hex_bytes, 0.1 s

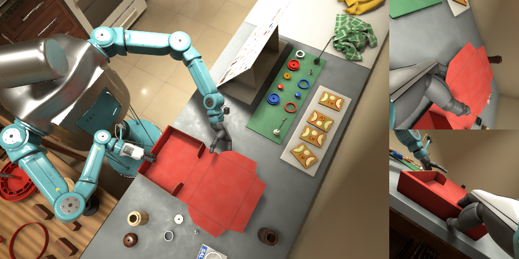R -285 963 242, 50 86 -6, 75 -47 -47, 4, tips 16 38 124, 21 57 125, 5 57 124. L 13 908 230, -30 1 -95, -59 -79 18, 82, tips 15 2 124, 21 -95 125, 4 -95 125. Base. Camera 984, -9 93 35, 100 10 0

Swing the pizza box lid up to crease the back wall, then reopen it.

80580A8018D47FD80DFFF80080080080080080080080080080080080080080080026B800800800800800800800800800800800800
